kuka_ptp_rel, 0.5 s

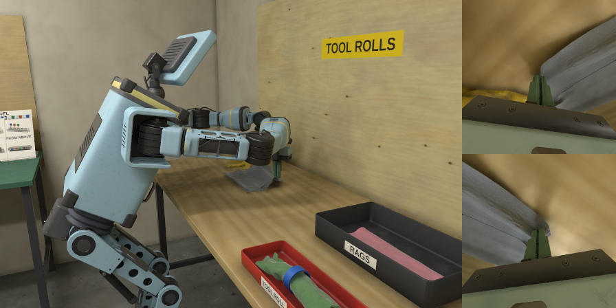R joints 112 21 -79 77 79 -95 15, 595 -110 45, 1 1 -100, 64 -77 0, 2. L joints 114 14 -81 62 81 -94 -6, 630 101 45, -2 0 -100, -80 -60 1, 2. Torso joints 347. Base. Camera -137 -1403 501, 37 90 -24, 92 -38 -2

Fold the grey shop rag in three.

R: PTP_REL {A1 -1.34, A2 3.78, A3 3.38, A4 3.73, A5 2.73, A6 3.40, A7 -12.08}
R: GRIP(4.1)
L: PTP_REL {A1 -1.21, A2 5.04, A3 3.82, A4 6.07, A5 3.41, A6 1.73, A7 -8.32}
L: GRIP(3.5)
